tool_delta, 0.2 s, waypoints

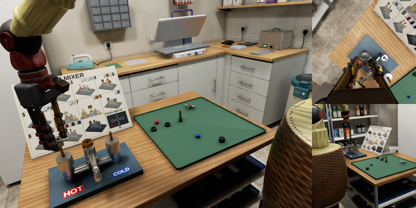R -310 313 476, 0 100 0, 30 0 96, 36. Base. Camera 486, -3 42 91, 100 7 0

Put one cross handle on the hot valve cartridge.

R501501503500500500488 B500500500
